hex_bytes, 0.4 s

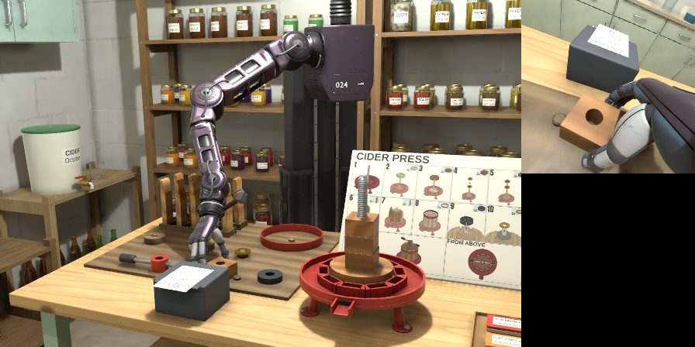R -118 490 1239, 28 94 -20, -59 0 -81, 68, tips 13 -1 104, 20 79 105, 5 80 105, -8 34 55, -18 33 50. Base. Camera 526, 0 22 98, 100 2 0

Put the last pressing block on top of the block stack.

80080080080080080051E8008718018007B38008007AC800800800800800800800800800800
